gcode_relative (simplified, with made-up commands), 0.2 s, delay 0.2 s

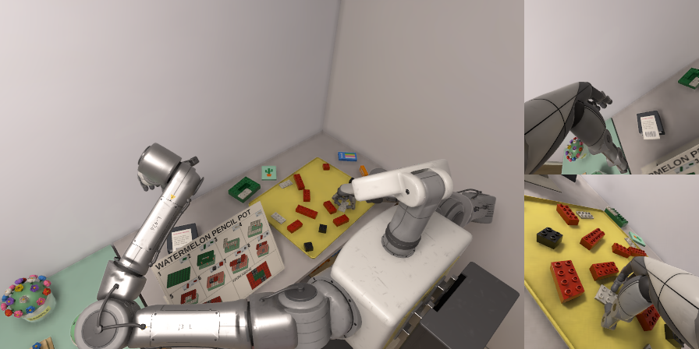R 451 -421 811, 0 0 -100, 93 38 0, 12, tips 16 31 123, 18 71 124, 7 47 80, -11 43 71. L 606 296 1239, 0 0 -100, -100 0 0, 104, tips 9 10 133, 25 -112 135, 6 -113 135, -11 -113 131. Base. Camera -77 470 1913, 57 -46 -68, -63 -78 -1

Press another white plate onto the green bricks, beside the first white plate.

T1 G91 G1 X6.0 Y4.2 Z21.2 A0.0 B0.0 C0.0 S0.0
T1 M100 (thumb) 1.0 3.1 -0.2
T1 M100 (index) 0.9 -2.9 0.0
T1 M100 (middle) 0.0 0.0 -3.2
T1 M100 (ring) 0.1 -0.4 -2.5
